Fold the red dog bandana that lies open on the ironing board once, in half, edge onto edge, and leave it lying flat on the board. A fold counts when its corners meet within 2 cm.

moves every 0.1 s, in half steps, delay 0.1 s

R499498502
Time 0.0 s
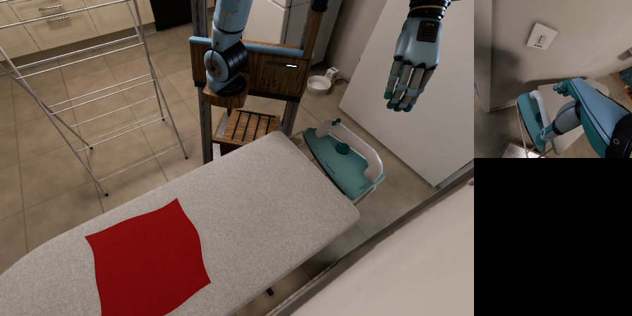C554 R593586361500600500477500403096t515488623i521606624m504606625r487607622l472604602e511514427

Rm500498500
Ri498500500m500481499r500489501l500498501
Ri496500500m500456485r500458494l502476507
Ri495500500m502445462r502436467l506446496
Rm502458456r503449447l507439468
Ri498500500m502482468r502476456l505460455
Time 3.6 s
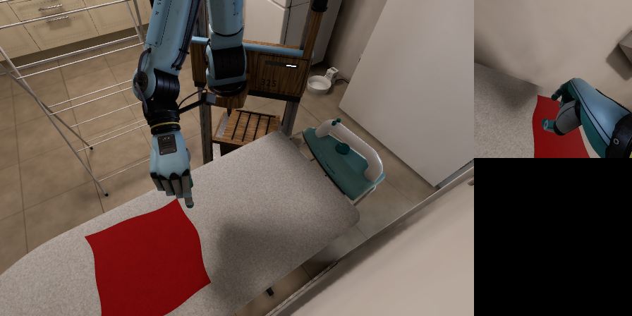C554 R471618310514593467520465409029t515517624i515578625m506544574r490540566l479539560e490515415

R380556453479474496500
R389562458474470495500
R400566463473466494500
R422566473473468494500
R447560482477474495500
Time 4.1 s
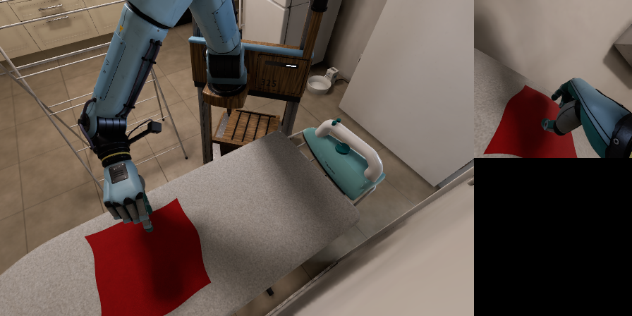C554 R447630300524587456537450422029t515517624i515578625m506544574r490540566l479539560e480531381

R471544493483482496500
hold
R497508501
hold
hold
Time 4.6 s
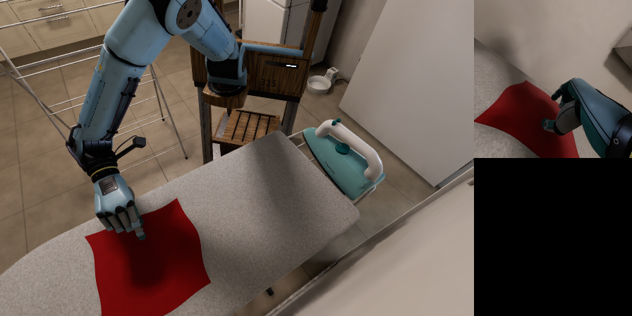C554 R442637298530582451544443431029t515517624i515578625m506544574r490540566l479539560e470542369

hold
hold
hold
R503496502
R503494502
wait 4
R501502503
R501508503
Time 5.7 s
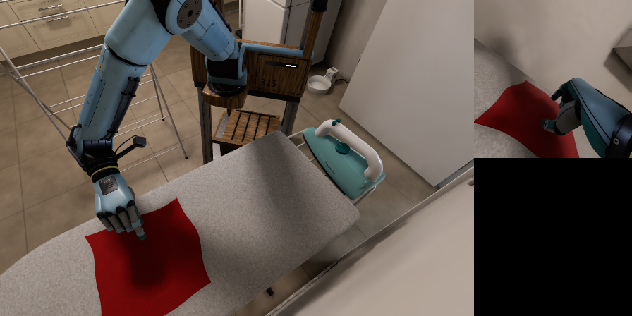C554 R443637298530582451544443431029t515517624i515578625m506544574r490540566l479539560e470542369

R502512501
R502512501
R502512501
R501512503
R501514503
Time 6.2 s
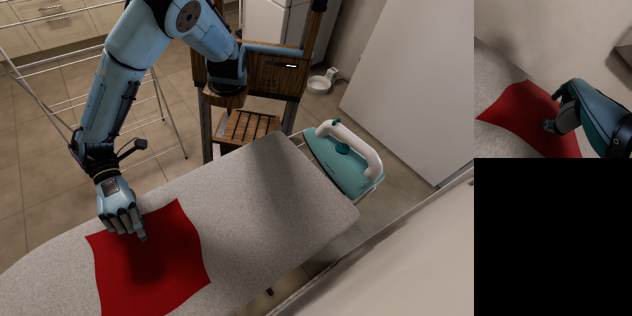C554 R443640298531582451544443431029t515517624i515578625m506544574r490540566l479539560e469543368

R501512503
R502512501
R502512501e502512487
R502512501
R502512501
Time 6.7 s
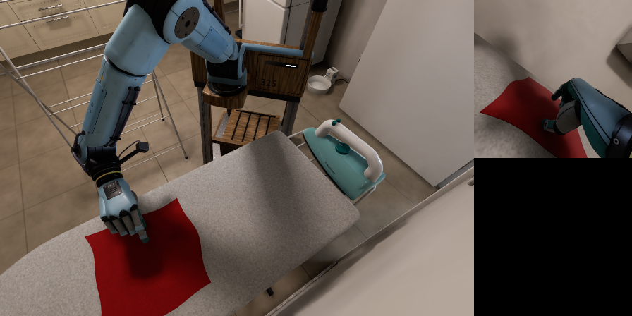C554 R443643298530582451544443431029t515517624i515578625m506544574r490540566l479539560e469546366

R502496501
Rt499497501
hold
Rt499497500
R502498501
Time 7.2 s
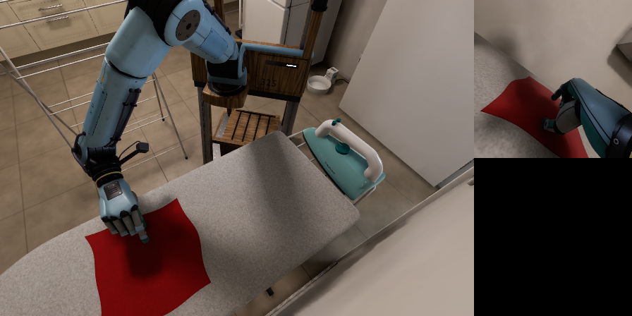C554 R443643298530582452544443431029t515517625i515578625m506544574r490540566l479539560e469546366

Rt500497500
hold
R501502503
R498506506
R493506514
R485504526
R476502540t500494501
R469500551t499492501
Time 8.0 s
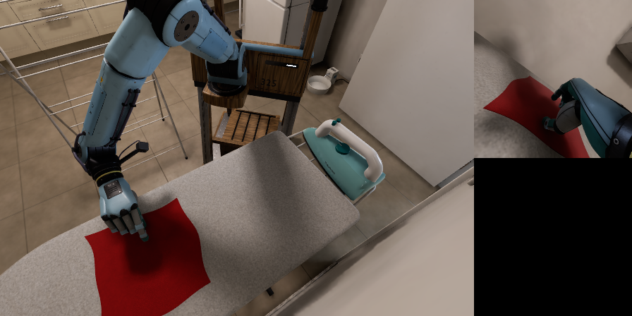C554 R442644300531582451544443431025t515521624i515578625m506544574r490540566l479539560e468546366

R462500561t499491501
R459500566t499490500
R463502564t499489500
R467502557t500488500
R474502543t500488501
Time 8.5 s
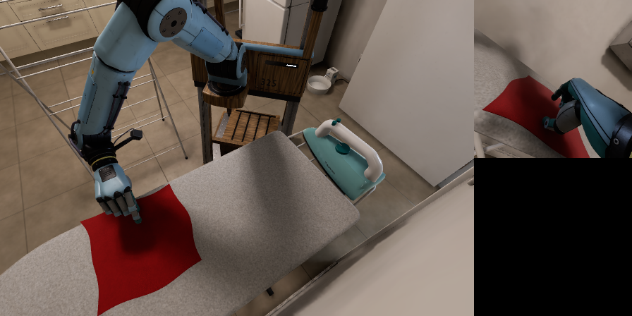C554 R434644312530582451544442431026t515520624i515578625m506544574r490540566l479539560e461545369

R482498531t500487501
R490480520t500487501
R495466511t500486500
R498468506
R501478503t500501500
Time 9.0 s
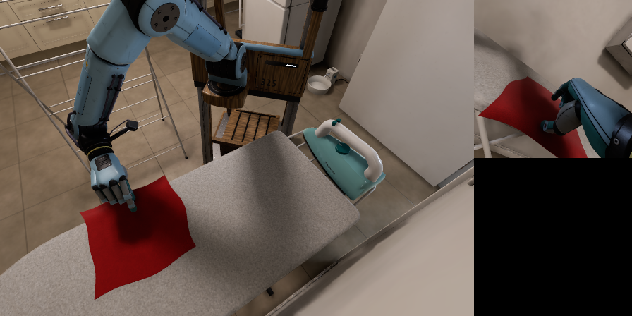C554 R431641317530582451544443431038t515508625i515578625m506544574r490540566l479539560e461542372

Rt500508500
Rt500509500
hold
Rt500503500
hold
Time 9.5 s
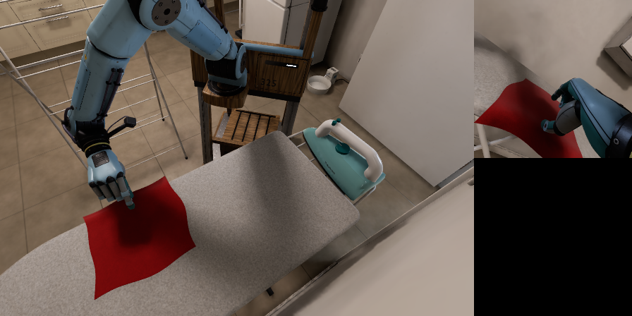C554 R431639317530582451544443431031t515515624i515578625m506544574r490540566l479539560e461542372

hold
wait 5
R504494527500504500500
R505492554500506500500
R502500580500508500500
R501516589500508500500
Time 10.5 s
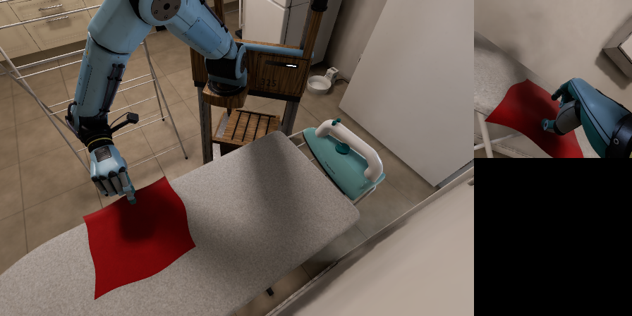C554 R431638322529582451542443430030t515516624i515578625m506544574r490540566l479539560e461540374

R498538568e476516494
R500550540e474534474
R503556509
R511548490
R518532473
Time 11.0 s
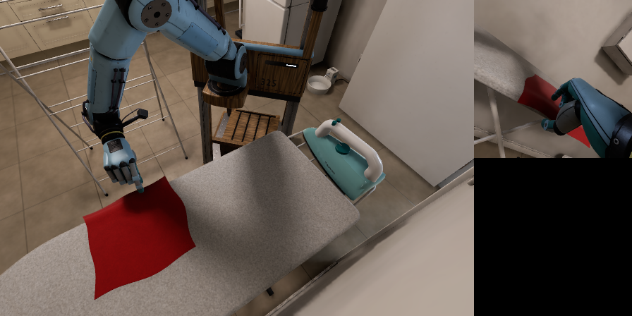C554 R431647332528582450540443429030t515516624i515578625m506544574r490540566l479539560e457543373

R522514467t500501500i500498500
R519498472t500502500
R510486488t501506499i501494499m500500498r500500498l500500498
R503478499t500502500i500497500m500499500r499500500l501500500
R499476504t500504500i500496500r500500501
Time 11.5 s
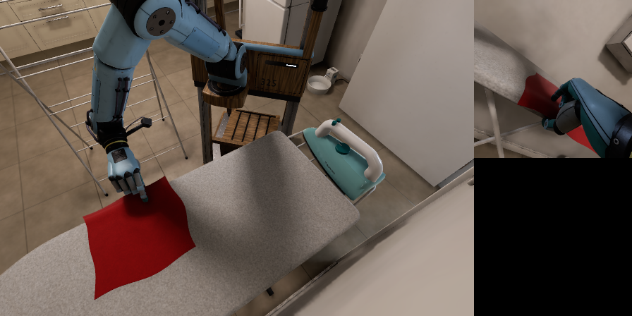C554 R434649327528582450540443428024t515520624i515573625m506544573r490540565l479539559e458544371

R498476506t500503500i500497500m500500501r500500501l500500501
R498476506t500504500i500496500
R499478504t500504500i500496500
R502480501t500504500i500496500
R503486499t500504500i500496500
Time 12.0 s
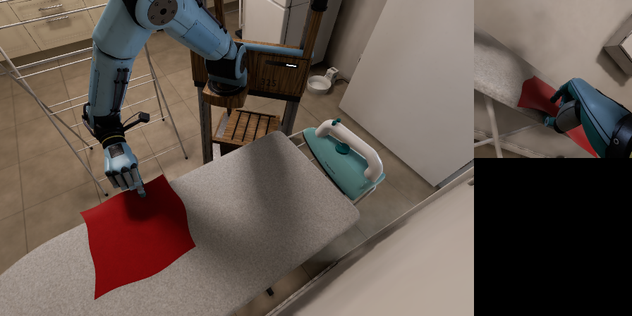C554 R434644328528582450540443428017t515525624i516569625m506543574r490540566l478539560e460541373

R504490498t500505500i500496500
R504494498i499496500
R504496498t500505500i500495500
R503498499i500495500
R502500501t499504500i500495500
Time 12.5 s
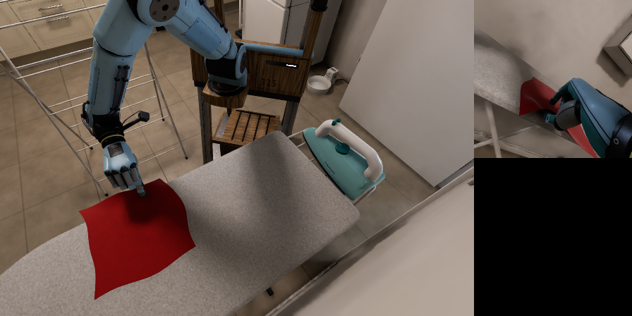C554 R434644327528582450540443428007t516531624i515563625m506543574r490540566l478539560e460540374

R501502503t499504500i500495500
Rt500504500i501495500
R502496501t500504500i501495500
R503492499t500504500i501495500
Rt500504500i500495500
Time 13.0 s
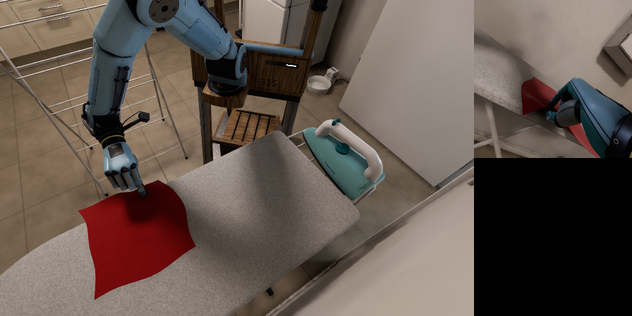C554 R434644327528582450540443428000t515536624i516556626m506543574r490540566l478539560e460541374

Rt500504500i500495499
Rt500504500i501494499
Rt500506500
Rt500507500
Rt500508499i501494498
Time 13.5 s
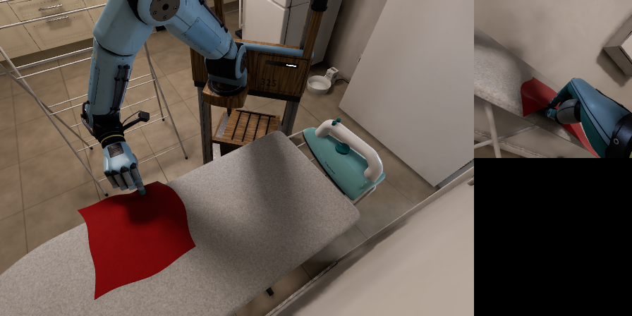C554 R434643327528582450540443428000t515539626i517553626m506543574r490540566l478539560e461540374

Rt500506498
Rt501510496i502489496m500500497r500500497l501500498
R499498502
Rm500500497r500500497l501500497
Rm500500497r500500497l501500497
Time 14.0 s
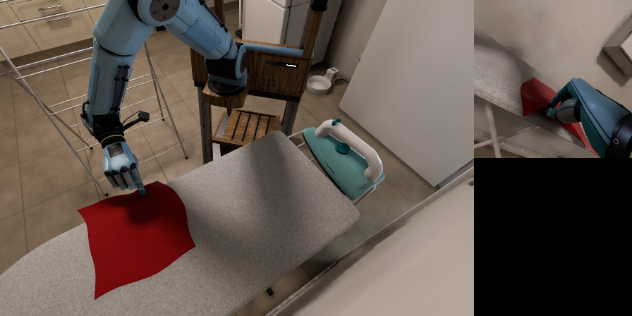C554 R434643327528582450540443428000t516540625i518552626m506544571r490540564l479539558e460540374

Rm500500497r500500497
Rm500500497r500500497l500500498
Rm500500497r500500497l500500498
Rm500500497
R503496499505500503500m500500497r500501498l500501498
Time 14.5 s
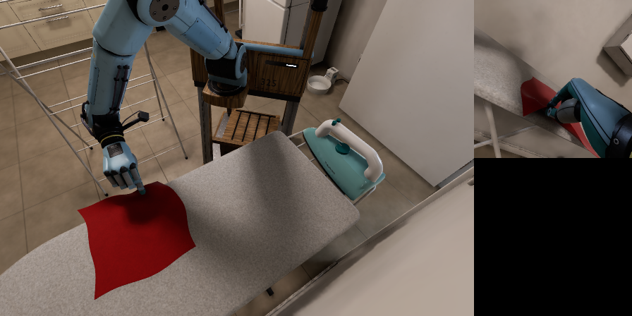C554 R434643327528582450540443428000t516540625i518552626m506544567r490540559l479539554e460540374

R505492496513500509500m500501498
R508488491525500514500l500501499
R510486488535500520500r499501499l500501499
R512484486540500524500
R513484484543502526500r500502499
